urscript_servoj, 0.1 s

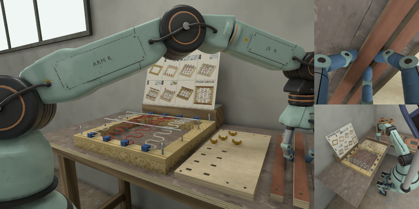R joints 46 55 48 8 70 -138, 449 -484 21, 0 0 -100, 1 100 0, 27, tips 0 -25 146, 17 11 144, -17 11 145. Torso joints 152. Base. Camera -200 -458 283, 81 56 -18, 56 -83 -4
servoj([0.8023, 0.9512, 0.8410, 0.1477, 1.2148, -2.4074])
rq_move(206)
set_thumb([0.000, -0.025, 0.146])
set_index([0.017, 0.011, 0.144])
set_middle([-0.017, 0.011, 0.145])
set_torso([0.152])
set_base([0.000, 0.000, 0.0000])

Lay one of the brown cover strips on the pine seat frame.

servoj([0.8109, 0.8957, 0.8247, 0.1451, 1.2868, -2.4005])
rq_move(233)
set_thumb([0.000, -0.017, 0.144])
set_index([0.015, 0.007, 0.143])
set_middle([-0.015, 0.005, 0.143])
set_base([0.000, 0.000, -0.0001])
